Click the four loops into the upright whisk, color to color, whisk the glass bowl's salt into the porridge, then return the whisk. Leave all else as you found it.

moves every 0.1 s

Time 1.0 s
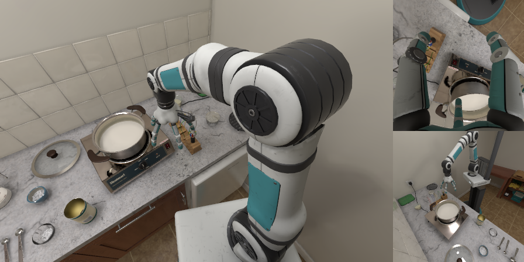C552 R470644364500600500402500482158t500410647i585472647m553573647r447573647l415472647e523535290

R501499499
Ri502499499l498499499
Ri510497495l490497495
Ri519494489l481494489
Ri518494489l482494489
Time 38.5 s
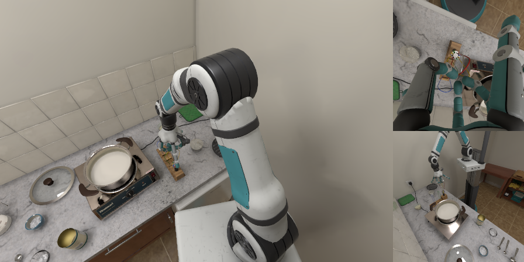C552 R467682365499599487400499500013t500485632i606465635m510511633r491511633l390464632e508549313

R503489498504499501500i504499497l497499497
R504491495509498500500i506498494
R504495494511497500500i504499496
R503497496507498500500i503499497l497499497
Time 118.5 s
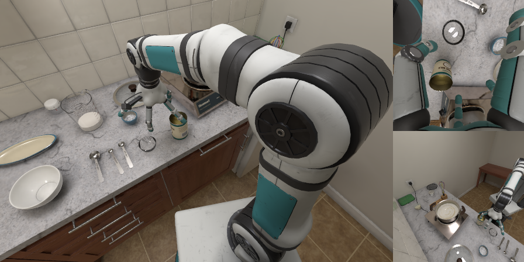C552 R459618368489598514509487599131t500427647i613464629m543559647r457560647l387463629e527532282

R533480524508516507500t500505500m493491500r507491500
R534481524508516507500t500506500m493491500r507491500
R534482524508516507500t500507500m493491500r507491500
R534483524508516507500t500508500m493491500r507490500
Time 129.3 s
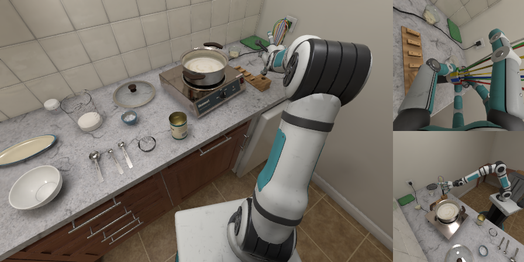C552 R590612459526534590597490476030t500478645i590471645m513519645r484520647l411471645e549544314

Rt499525485m483483487r522475479
Rt499525485
Rt499525484
Rt499525484r523475478
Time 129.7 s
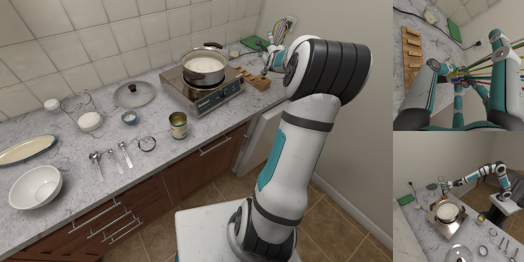C552 R590612459526534590597490476030t500478645i589471645m513519646r484520647l411471645e549544314

Rt499525484
Rt499524484
Rt499524484
Rt499524485
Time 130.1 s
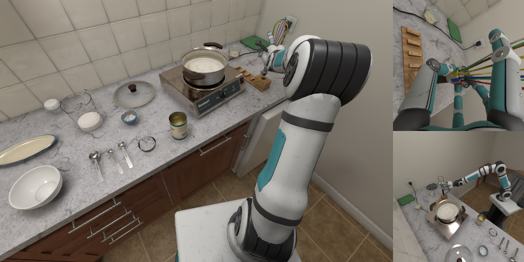C552 R590612459526534590597490476030t500478645i589471645m513519646r485520647l411471645e549544314

Rt499524485
Rt499524485
Rt499524485
Rt498524485r524475477
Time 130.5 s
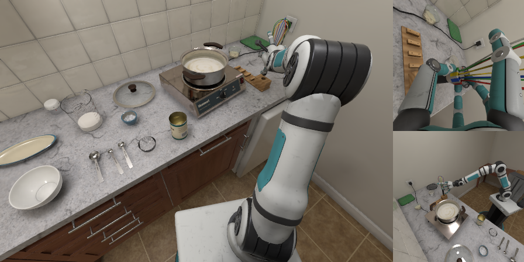C552 R590612459526534590597490476030t500478645i589471645m513519646r485520647l411471645e549544314

Rt498524485
Rt498524485
Rt498524485
Rt498524485r524474477
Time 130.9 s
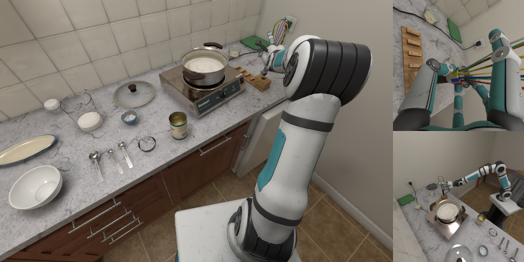C552 R590612459526534590597490476030t500478645i589471645m513519646r485520647l411471645e549544314

Rt498524485
Rt498524485
Rt498524485
Rt498524485r524474476
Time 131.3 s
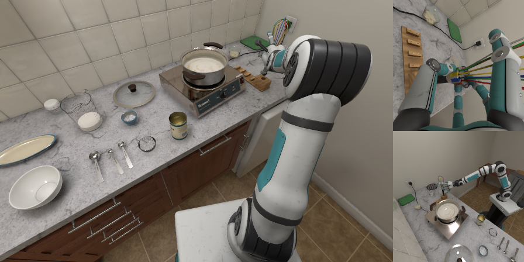C552 R590612459526534590597490476030t500478645i589471645m513519646r485520647l411471645e549544314

R500498499500500499500t498524485
R498495499499497494500t498524486m484483487
R495491500498494488500t498523486
R493489500497493484500t498524486r525474476
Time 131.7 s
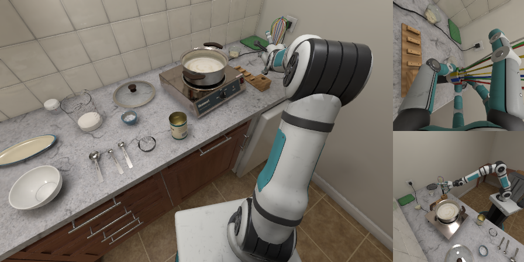C552 R589610459525534591596481481030t500478645i589470645m513519646r485520647l411471645e549544314

R492488501497493482500t498524485
R492488501497492482500t498524485
R493488501497492483500t498524485
R493488501497493483500t498524485
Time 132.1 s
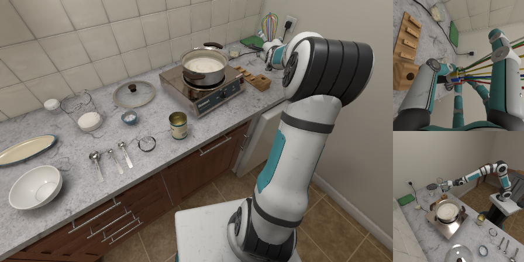C552 R586606460523532592590458491030t500478645i589470645m513519646r485520647l411471645e548543312

R492489501498493482500t498524485r525474475
R491489501498492482500t498524485
R491489501497492482500t498524485
R490488501498493483500t498524485
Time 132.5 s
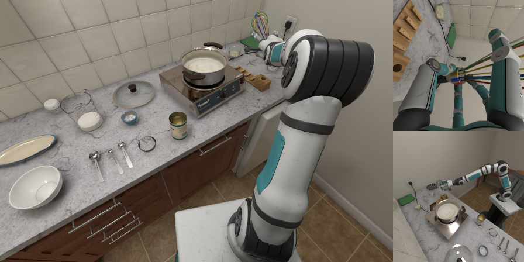C552 R581601461521529593574433504030t500478645i589470645m513519646r485520647l411471645e547542311

R489489501498493483500t498524485
R489489501498493482500t498523485
R489489502498493482500t498523485
R488489502498493482500t498523486
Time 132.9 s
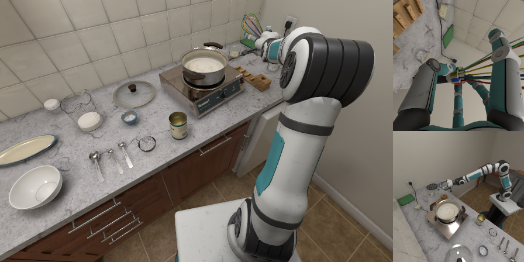C552 R576597462519527595552416514030t500478645i589470645m513519646r485520647l411471645e546542310

R488490501498493482500t498523486
R487489501499493483500t498523486
R486489501499493483500t498523486
R486489502499493482500t498523486m483484487r526473474
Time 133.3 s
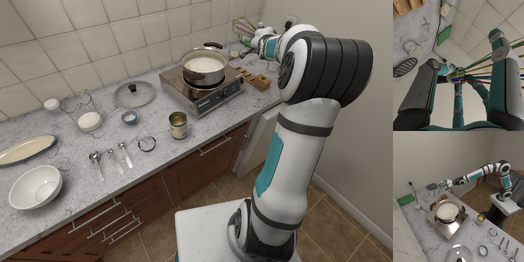C552 R571593463516525596530406519030t500478645i589470645m513519646r485520647l411471645e544541309

R485490502499493482500t498523486
R484490502499493482500t498523486
R484490501499493482500t498523486
R484490501500493482500t498523486
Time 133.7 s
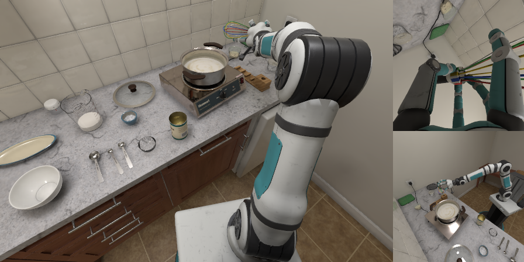C552 R563589464512522597497403523030t500478645i589470645m513519646r485520647l411471645e543541308

R483491501500493482500t498523486
R481491501500493482500t498523486
R481491501500493482500t498523486
R481491501500493482500t498523486
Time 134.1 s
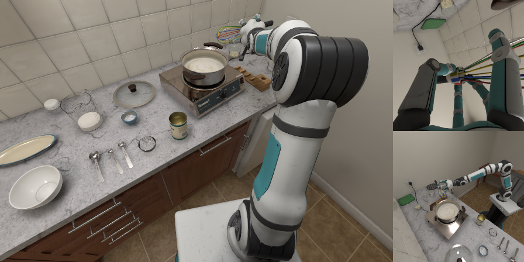C552 R555585465507520598468408521030t500478645i589470645m513519646r485520647l411471645e541540308

R479491501500493482500t498523486r526473473
R478491500501493482500t498523486
R478491500501493482500t498523486m483484488
R477491500501493483500t498523486
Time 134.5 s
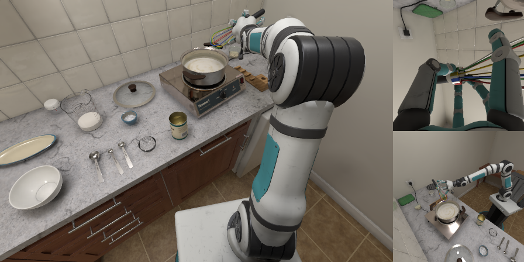C552 R546582466502518598442420516030t500478645i589470645m513519646r485520646l411471645e539540307

R476491500502493483500t498523486
R475492500502492482500t498523486
R474492499502493482500t498523487
R474492499503493482500t498523487
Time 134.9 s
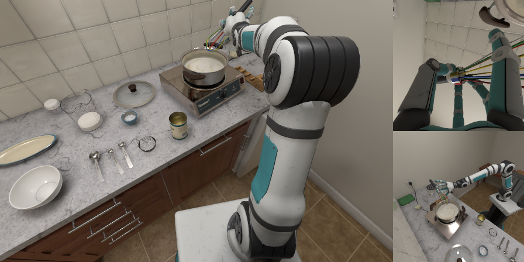C552 R534579466496516599421439507030t500478645i589470645m513519646r485520647l411471645e537540307

R474492498503493482500t498523486
R475492498503493483500t498523486m483485488
R474492498503493483500t498523486
R474492497503493482500t498523486
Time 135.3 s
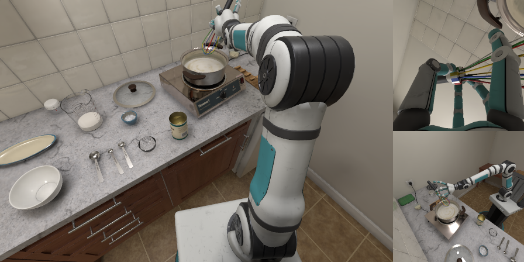C552 R523575466490513599408462495030t500478645i589470645m513519646r485520646l411471645e535539306

R473492497504493482500t498523486r526472472
R475492497504494484500t498523486
R478494497504495486500t498523486
R488496497503497491500t498523486
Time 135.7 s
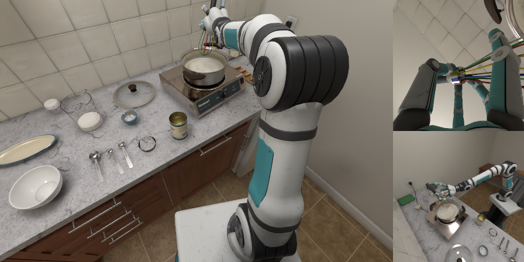C552 R511573465484511598402487485030t500478645i589470645m513519646r485520646l411471645e533539306

R497498498t498523486
Rt498523486
Rt498523486
Rt498523486
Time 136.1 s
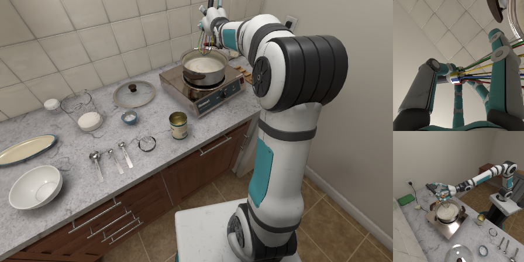C552 R510572465483510598402490484030t500478645i589470645m513519646r485520646l411471645e533539306

R501499498500500500500t498523486
Rt498523486r527472472
R501498499t498523486
Rt498523486
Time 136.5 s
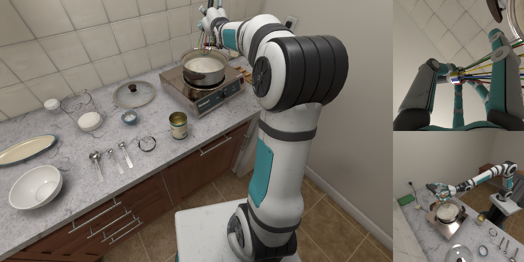C552 R510573465483510598402490484030t500478645i589470645m513519646r486520646l411471645e533539306

Rt498523486
Rt498523486
Rt498523486r527472471
Rt498523486
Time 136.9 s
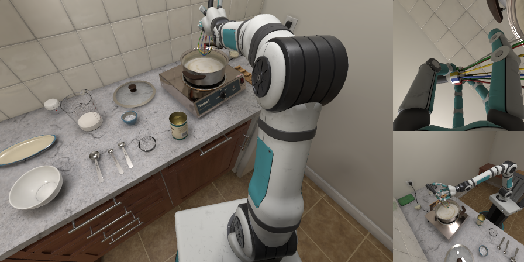C552 R510572465483510598402490484030t500478645i589470645m513519646r486520646l411471645e533539306

Rt498523486
Rt498523486m483486488
Rt498523486
Rt498523486
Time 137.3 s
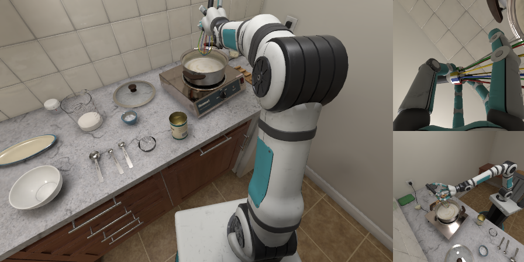C552 R510572465483510598402490484030t500478645i589470645m513519646r486520646l411471645e533539306

Rt498523486
Rt498523486
Rt498523486
Rt498522486
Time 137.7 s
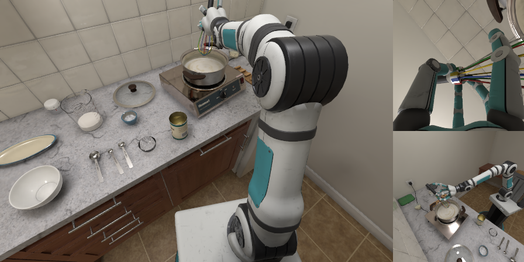C552 R510572465483510598402490484030t500478645i589470645m513519646r486520646l411471645e533539306

R500500498500500499500t498522486
R495505496501499496500t498522487r527471471
R489512493503499493500t498522487
R484520490505499489500t498522487
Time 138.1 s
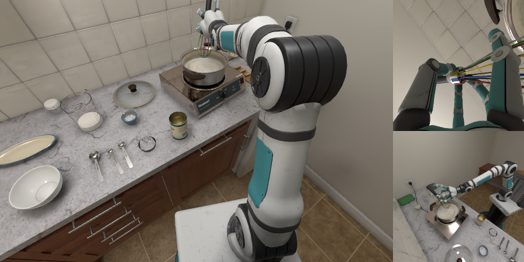C552 R507575464483510598401496483030t500478645i589470645m513519646r486520646l411471645e532539306

R481525487505499486500t498522487
R479527486506499485500t498522487r527471470
R481528485506499486500t498522487
R491525482504499489500t498522487
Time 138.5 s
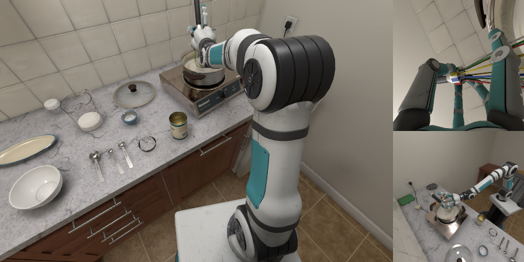C552 R499587458483505598403518483030t500478645i589470645m514519646r486520646l411471645e529540307

R503519479502499494500t498522487
R512514477501500497500t498522487
R518512480t498522487
R525507496t498522487
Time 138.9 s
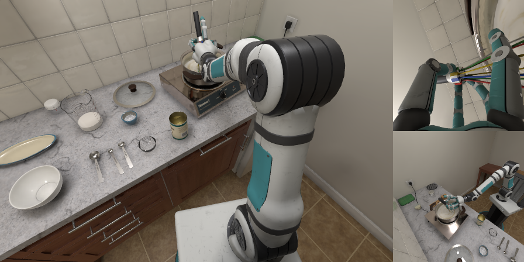C552 R502595449483504599405525483030t500478645i589470645m514519646r486520646l411471645e530538303

R531502515t498522487
R524500531t498522487
R510499539t498522487
R491499537t497522487
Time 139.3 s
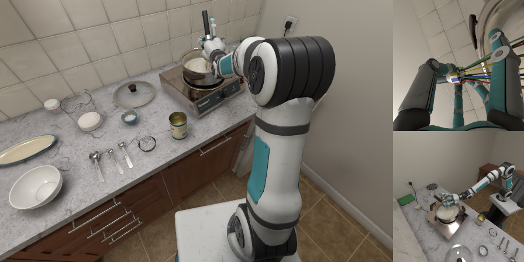C552 R511596461483504598405525483030t500478645i589470645m514519646r486520646l411471645e532542312

R475498529t497522487
R463498513t497522487
R459498497t497522487
R465497479t497522487
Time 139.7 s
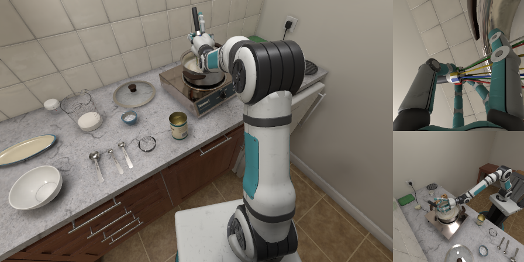C552 R499596468483504599405525483030t500478645i589470645m514519646r486520646l411471645e527546317

R476497467t497522487
R494498460t497522487m483487488
R511499461t497522488m483487489
R527499470t497522488
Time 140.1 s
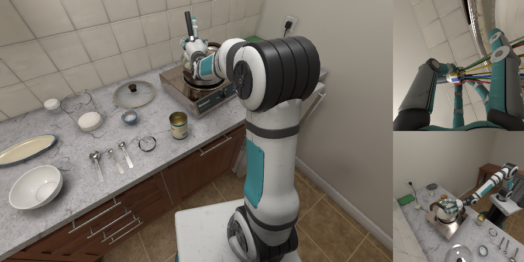C552 R493596453484504599405525483030t500478645i589470645m513519646r486520646l411471645e527540307

R538499483t497522487r527471469
R542499502t497522487
R538499518t497522487
R525500531t497522487r527472471
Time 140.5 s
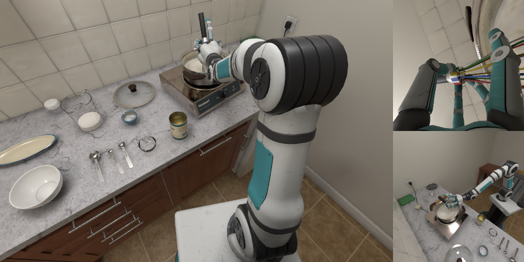C552 R508596453483504598405525483030t500478645i589470645m513519646r486519646l411471645e532539306

R510499538t497522487
R491499536t497522487r527471470
R475498529t497522487
R463498513t497522487
